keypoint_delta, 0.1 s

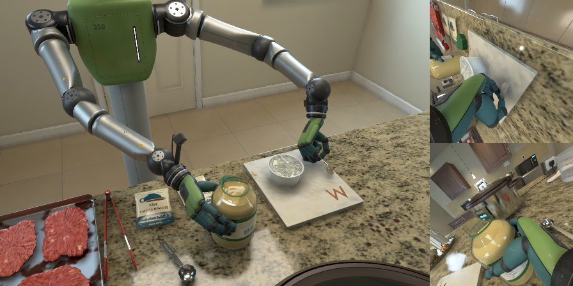R 41 595 525, 94 32 -7, -5 -6 -100, 96, tips 16 -15 122, 20 110 122, 2 104 126, -13 104 122, -28 94 107. L 336 658 769, 54 68 -48, 84 -44 32, 0, tips 18 -38 107, 19 -51 107, 7 -45 62, -11 -43 55, -22 -42 50. Camera 693, 0 61 80, 100 0 0

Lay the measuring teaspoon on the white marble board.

R500498500500502496501501505t499537503i501472507m502474499r501496501l500497501 L500502500t500492495i502508494m500500500r501499500l500500500
